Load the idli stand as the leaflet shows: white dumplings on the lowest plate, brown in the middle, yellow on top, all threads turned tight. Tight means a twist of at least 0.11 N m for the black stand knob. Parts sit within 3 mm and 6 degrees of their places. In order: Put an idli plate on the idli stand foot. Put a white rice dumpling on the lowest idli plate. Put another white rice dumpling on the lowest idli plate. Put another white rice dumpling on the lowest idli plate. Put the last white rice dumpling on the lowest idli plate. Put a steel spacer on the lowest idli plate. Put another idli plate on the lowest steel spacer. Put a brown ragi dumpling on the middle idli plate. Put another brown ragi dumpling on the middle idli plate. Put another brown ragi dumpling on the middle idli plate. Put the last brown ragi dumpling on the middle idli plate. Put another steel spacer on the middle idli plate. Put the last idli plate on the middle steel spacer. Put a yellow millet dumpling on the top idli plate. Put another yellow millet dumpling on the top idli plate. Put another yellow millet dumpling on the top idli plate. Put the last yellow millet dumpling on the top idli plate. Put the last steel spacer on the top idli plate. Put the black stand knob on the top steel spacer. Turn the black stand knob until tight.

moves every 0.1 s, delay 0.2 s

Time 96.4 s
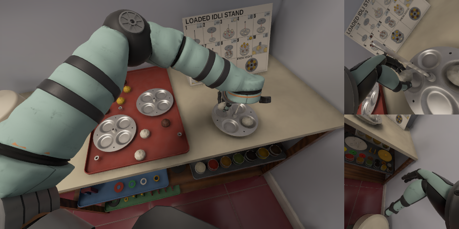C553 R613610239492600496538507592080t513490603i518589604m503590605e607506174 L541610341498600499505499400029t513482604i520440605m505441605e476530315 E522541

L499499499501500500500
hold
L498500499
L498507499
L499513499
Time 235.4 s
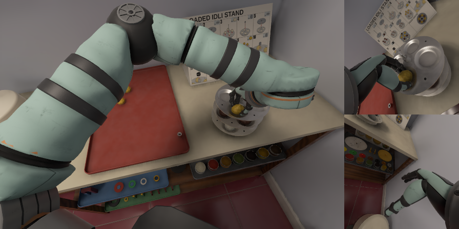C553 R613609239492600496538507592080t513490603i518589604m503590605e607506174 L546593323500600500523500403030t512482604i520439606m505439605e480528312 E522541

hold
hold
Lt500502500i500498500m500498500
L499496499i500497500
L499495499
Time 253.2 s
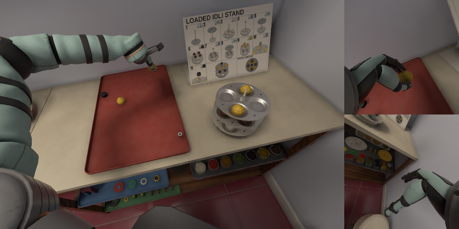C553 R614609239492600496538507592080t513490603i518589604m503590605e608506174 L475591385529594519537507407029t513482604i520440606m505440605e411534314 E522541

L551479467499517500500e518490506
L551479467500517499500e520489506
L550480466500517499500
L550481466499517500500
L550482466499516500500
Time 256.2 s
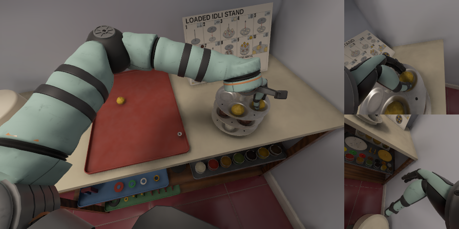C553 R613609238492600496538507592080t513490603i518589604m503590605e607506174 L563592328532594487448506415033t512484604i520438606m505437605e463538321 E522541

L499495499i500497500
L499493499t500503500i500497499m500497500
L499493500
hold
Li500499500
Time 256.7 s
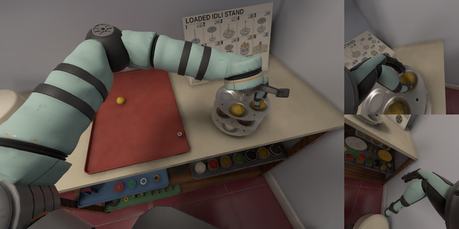C553 R613609238492600496538507592080t513490603i518589604m503590605e607506174 L563590328532594487448506415040t512487604i520434605m505434605e463537321 E522541

L498498499
hold
L499496499
L498487500
L495478502500499500500t500503500i500498500m500498500
L481479509500495502500
L466486518501489503500m500498500
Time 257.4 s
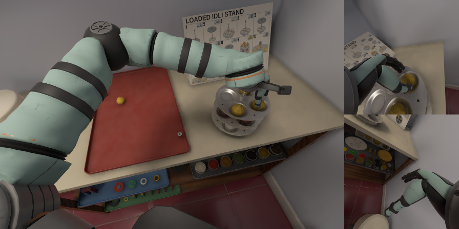C553 R613609238492600496538507592080t513490603i518589604m503590605e607505174 L563588328532594487448506415042t512488604i520433605m505433605e462535321 E522541

L455495523501486503500
L449503525501484504500
L446509524500483505500
L445511523500483505500
L445512520500483505500
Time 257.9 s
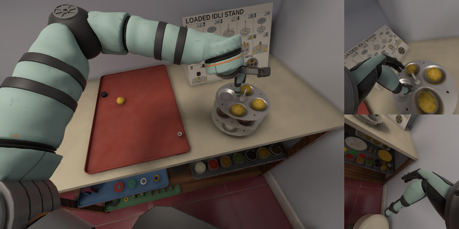C553 R613609238492600496538507592080t513490603i518589604m503590605e607506174 L542583340529595496469505405046t512490604i520431605m505431605e446527321 E522541

L444512518500483506500
L443512516500484506500
L443512514499484505500
L443513512499483505500
L442512512499483505500
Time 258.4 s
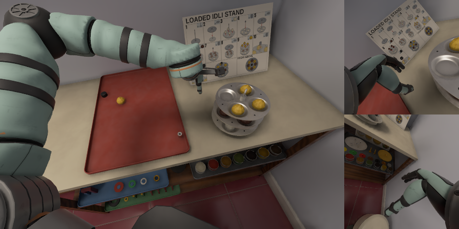C553 R614609238492600496538507592080t513490603i518589604m503590605e607506174 L511591350521598503499504400046t512491604i520431605m505431605e428526319 E522541

L442512511498484505500
L442512510498484504500
L441511510498484504500
L442511510498484505500
L442511511498485505500
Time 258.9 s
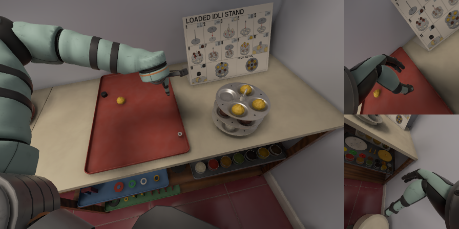C553 R614609238492600496538507592080t513490603i518589604m503590605e607506174 L480598357513599506529502404046t512491604i520431605m505431605e412527313 E522541

L442509512498485504500
L442509512498485503500
L444510512497486503500
L446512512497486504500
L450514511498488503500
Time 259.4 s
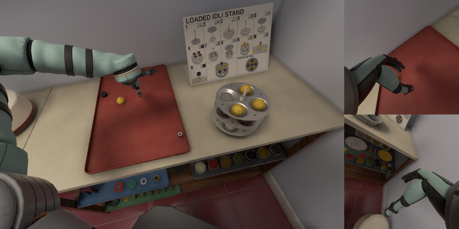C553 R614609238492600496538507592080t513490603i518589604m503590605e608506174 L448604363505600503555500417046t512491604i520431605m505431605e399529306 E522541

L462518509499491502500
L476520505499494502500
L489513502
hold
L500498499
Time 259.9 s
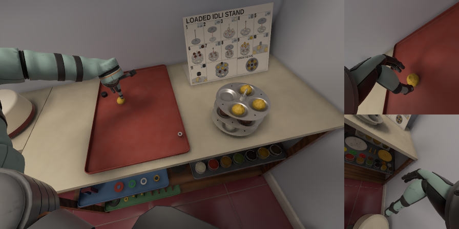C553 R614609238492600496538507592080t513490603i518589604m503590605e608506174 L427614368500600500569500428047t512491604i520431605m505431605e397533305 E522541

hold
hold
hold
L501499499
hold
L501498499
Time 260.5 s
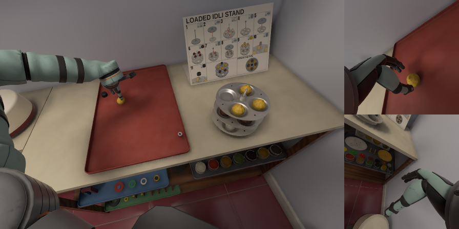C553 R614609238492600496538507592080t513490603i518589604m503590605e608506174 L427614368500600500569500427047t512491604i520431605m505431605e397533305 E522541

hold
hold
hold
L499509499
L499519499t500496500i500503500m500502500
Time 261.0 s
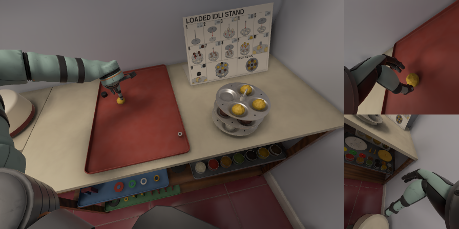C553 R614609238492600496538507592080t513490603i518589604m503590605e608506174 L428614368500600500569500427047t512491604i520431605m505431605e397533305 E522541

L500519499t500491500i500509500m500508500
L500514499t500487500i500512500m500512500
L500507499t500489500i500512500m500512500e505501504
L500501499t501499500i499500500m500499500
Lt501495499i499500499m500500499
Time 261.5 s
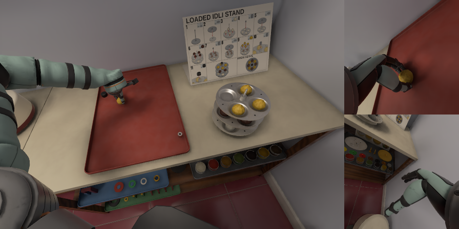C553 R614609239492600496538507592080t513490603i518589604m503590605e608506174 L428623368500600500569500427033t512484605i521439606m505438606e399537307 E522541

Lt501493498
Lt501492498i500504499m500504499
hold
Lt500494499i499505500
hold
hold
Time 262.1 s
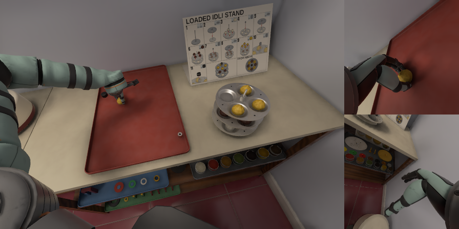C553 R614609239492600496538507592080t513490603i518589604m503590605e608506174 L428623368500600500569500427031t513483604i520439605m505439605e400537308 E522541

L500488499
L502477498
L514471495500501500500
L527469492500502500500
L542474488500503500500
L553480485500504500500
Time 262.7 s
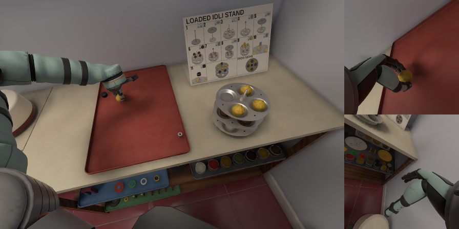C553 R614609239492600496538507592080t513490603i518589604m503590605e608506174 L430615368500600500568500427030t512482604i520440605m505439605e399533306 E522541

L558484484500505500500
L558486484499505500500
L558487483499505500500
L558486483500505500500
L557486483500504499500
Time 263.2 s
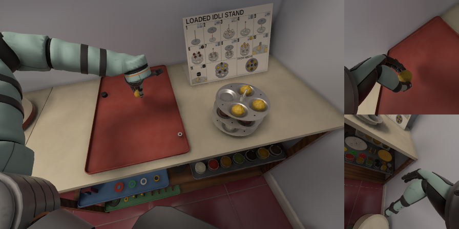C553 R614609239492600496538507592080t513490603i518589604m503590605e608506174 L462604359500600500562500421030t512482604i519440605m505439605e415528315 E522541

L557486484500504499500
L557485484500505500500
L557483484500505500500
L556482485500505499500
L556481486500505499500
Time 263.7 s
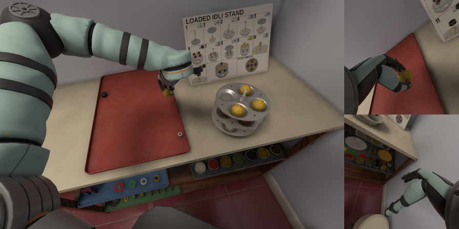C553 R614609239492600496538507592080t513490603i518589604m503590605e608506174 L494597351499600500555501416029t512482604i519440605m505439605e441524320 E522541

L556479486500505499500
L555478487500506499500
L554479489500507499500
L551484490500506500500
L539497492500505500500
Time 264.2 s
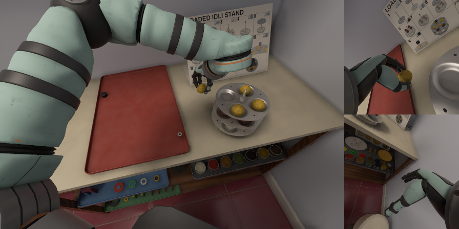C553 R614610239492600496538507592080t513490603i518589604m503590605e607506174 L525586343500600500546500411029t512482604i519440605m505439605e467521316 E522541

L525508495501504499500
L511508498
hold
Lt499494499i501503499m500503499
hold
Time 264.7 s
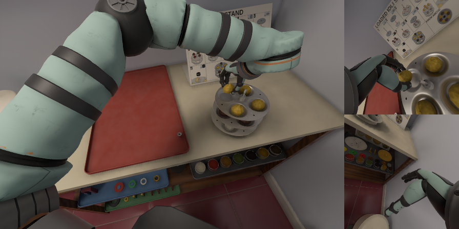C553 R613610239492600496538507592080t513490603i518589604m503590605e607506174 L541587341499600500540500408029t512482604i519440605m505439605e478523312 E522541

hold
hold
hold
L497498500
Lt502494500
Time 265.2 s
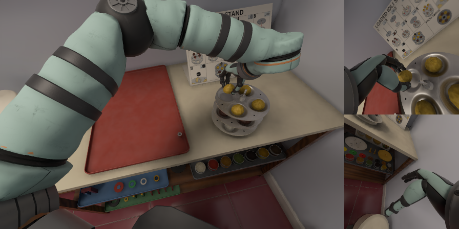C553 R613610239492600496538507592080t513490603i518589604m503590605e607506174 L541587341500600500540500408029t511482604i521441605m505440605e478523312 E522541

hold
hold
hold
L499507499
L499514499
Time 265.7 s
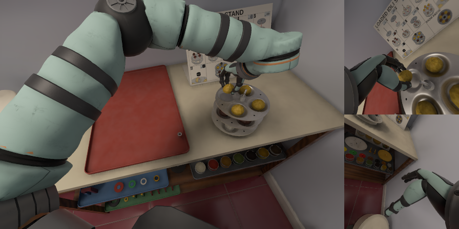C553 R613609239492600496538507592080t513490603i518589604m503590605e607506174 L541587341500600500540500408029t512482605i521441605m505440605e478523312 E522541

L499514500
L499510500t500496499m500502500e501513503
L498505499t500499500i500501500m500501500e500508502
Lt500501500i500499500m500499500e500504501
Lt500501500i500498500
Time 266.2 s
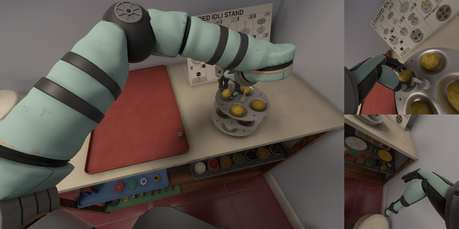C553 R613610239492600496538507592080t513490603i518589604m503590605e607506174 L541593341500600500540500408029t512482605i521441605m505440605e478528313 E522541

Lt500502500i500498500m500498500
Li500498500m500498500
hold
hold
Lt501503500i500498500m500498500
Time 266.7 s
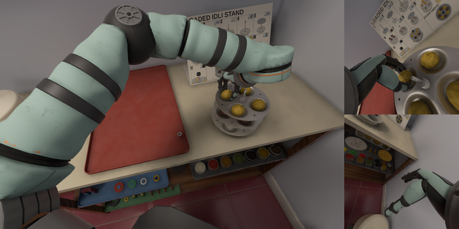C553 R613609239492600496538507592080t513490603i518589604m503590605e607506174 L541593341500600500540500408034t512484605i521438605m506437605e478528314 E522541

L499497499t501504500m500497500
L499495500i500498500
L499493500t500506500i500497500m500498500
L499493499t500503500i499498500
L498495499t500501500i499498500
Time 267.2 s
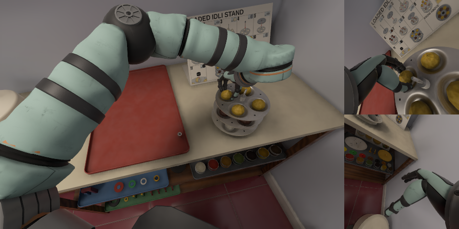C553 R613609239492600496538507592080t513490603i518589604m503590605e607506174 L541592341500600500540500408040t513487605i521436605m506434605e478527313 E522541

Lt500499500
hold
L499499499t500499500
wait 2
L499488499
L496480499
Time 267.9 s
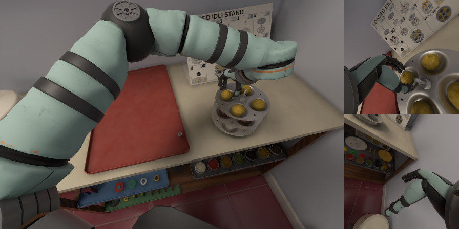C553 R613609239492600496538507592080t513490603i518589604m503590605e607506174 L541591341500600500540500408042t513488605i520434605m506433605e478527313 E522541

L484484496
L471493493500501500500t500497500i500502500m500503500
L468500493t500495500i500505500m500505500
L472503495499501500500t500495500
L483502497t500495500i500504500m500505500
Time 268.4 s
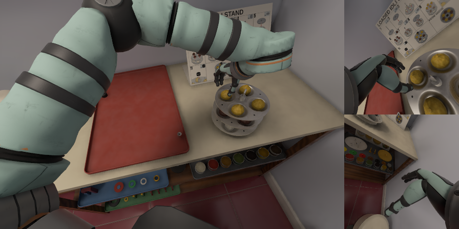C553 R613609239492600496538507592080t513490603i518589604m503590605e607506174 L533586339500600501539501408040t513487605i520434605m506435605e468521316 E522541

Li500501500m500501500
Lt500493499i500503500m500503499
Lt500499499i500500501m500501500
Lt500496499i500502500m500503500 B499499501
Lt500502500i500501500m500500501 B494492510
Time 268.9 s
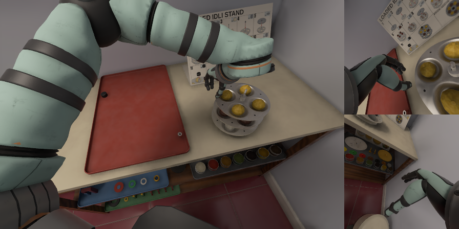C553 R613609239492600496538507592080t513490603i518589604m503590605e607506174 L528587338500600500538500408027t513480604i520440605m506440605e465520316 E522541

B487480524
Lm500499500 B480470536
B478468539
B482473532
B490485518
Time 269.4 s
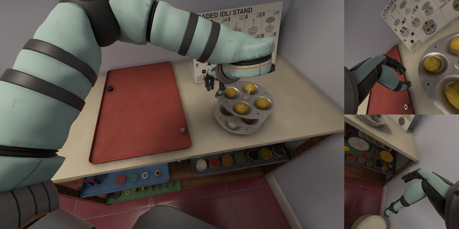C553 R614609238492600496538507592080t513490603i518589604m503590605e609505172 L528587337500600499538499408027t513481604i520441605m506441605e465520313 E522541

hold
hold
hold
hold
hold
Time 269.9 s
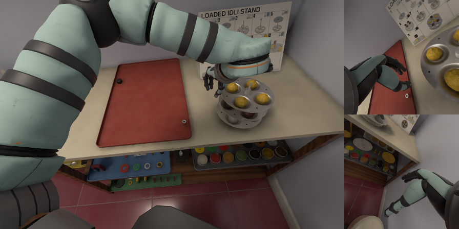C553 R613609239492600496538507592080t513490603i518589604m503590605e608506173 L527587338500600499538499408027t513481604i520441605m506440605e465520316 E522541

hold
hold
hold
hold
hold
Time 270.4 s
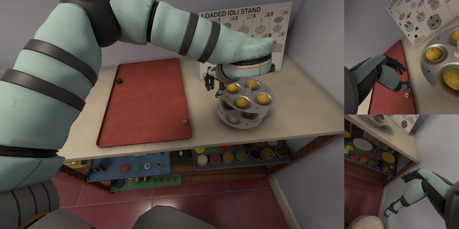C553 R613609239492600496538507592080t513490603i518589604m503590605e607506174 L528587338500600500538500408028t513481604i520441605m506440605e465520317 E522541

R499503498e502505501 L500503498e505496497
R501510499e501505513 L500511499e509494495
R506517494496501497500e496496535 L499516501499500500500e510496495
R503514498497499497500e493494538 L498513501e508496494
R493505505502499502500e491487551 L498503500501500500500e507491492
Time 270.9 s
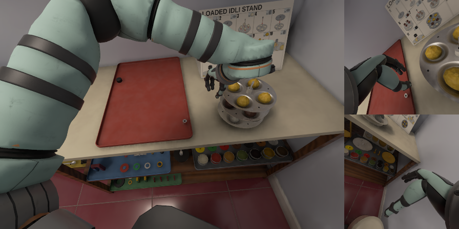C553 R614610237492600495538507592080t513490603i518589604m503590605e606503179 L527588336500600500538500408028t513481604i520441605m506440605e467515314 E522541

R492498503503500504500e495489536 L498495498e505491493
Re501497513 Le503496497
hold
hold
L490507499499503500500
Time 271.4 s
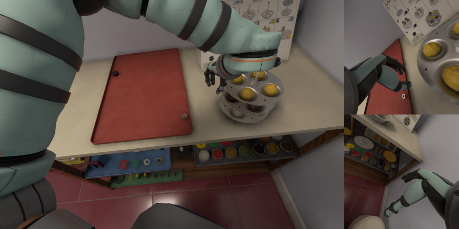C555 R612608235491599495537508593080t513490603i518589604m503590605e603494189 L526584333500600500539500408028t513481604i520441605m506440605e468507308 E522541

L480513496499506500500
L470518493500508499500
L463522491500511499500
L459524490500512500500
L459525490500512501500
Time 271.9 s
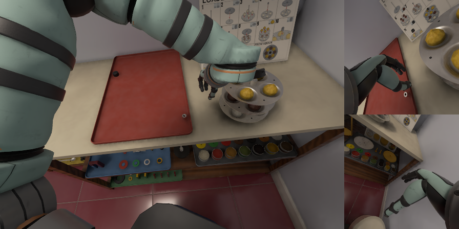C555 R612608235491599495537508593080t513490603i518589604m503590605e603494189 L516591331500600500529500404028t513481604i520441605m506440605e457508311 E522541

L470526492500508501500
L483525495499504500500
L492516497
hold
hold
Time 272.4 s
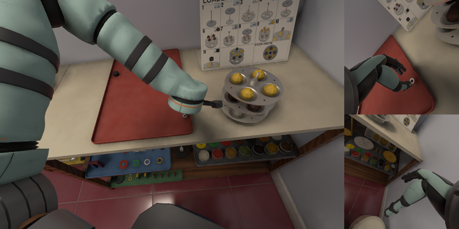C555 R612608235491599496537508593080t513490603i518589604m503590605e603495189 L501606327500600499513499401028t513481604i520441605m506440605e448514315 E522541

hold
L499509501
L499519501t500498500i500503500m500503500
L499519501501500500500t500496500i500505500m500505500
L499514500i500505500
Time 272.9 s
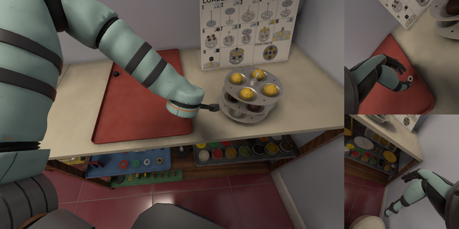C555 R612608235491599496537507593080t513490603i518589604m503590605e603495189 L501608328500600499513499401028t513481604i520441605m506440605e449515316 E522541

L498507499t500497500i500505500m500505500
Lt500497500i500505500m500505500
Lt500497500i500505500m500505500
Lt500497500i500505500m500505500
Lt500497500i500506500m500505500
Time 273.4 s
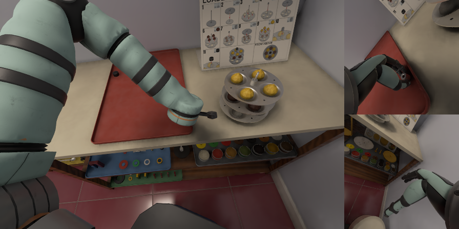C555 R612608235491599496537508593080t513490603i518589604m503590605e603494189 L501615328500600500513500401015t513476604i520448605m506448605e451520317 E522541

Lt500501500i500501500m500505500
Lt500499500i500502499m500501500
Lt500494499i499503499m500501499
Lt501492498
Li499504499m500502499
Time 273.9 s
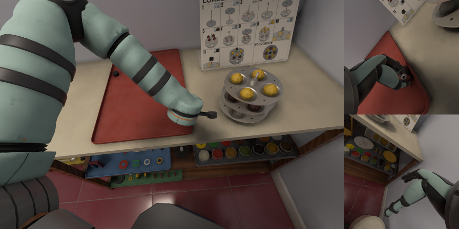C555 R612608235491599496537508593080t513490603i518589604m503590605e603494189 L501615328500600500514500401012t513476605i520452606m506453606e451520317 E522541

L499497500
L499489500t500495499
L500479499m499503499
L504469499500501500500
L510461500500502500500t501494499
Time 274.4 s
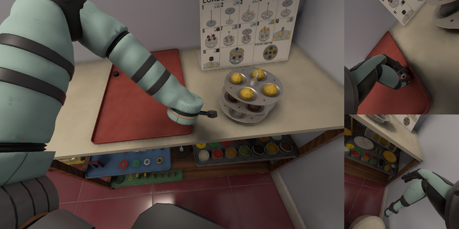C555 R612608235491599495537508593080t513490603i518589604m503590605e603494189 L501612328500600500514500401010t513475604i520452606m506452605e450516316 E522541

L522457503499504500500
L534458505499506500500
L541461507500507500500
L544464509500506500500t500493498
L545466511500505500500i499505498m500503498
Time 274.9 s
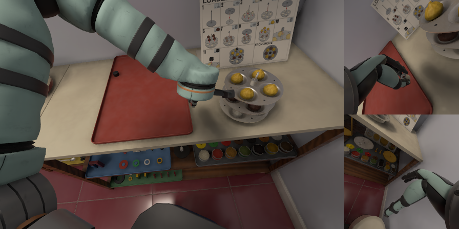C555 R612608235491599496537508593080t513490603i518589604m503590605e603495189 L513591330500600499506499400009t513474605i520452606m505453605e453505311 E522541

L545467511500505500500
L546467510500506499500
L546468509500506499500i499504499
L545470507501507499500
L543476504501507499500
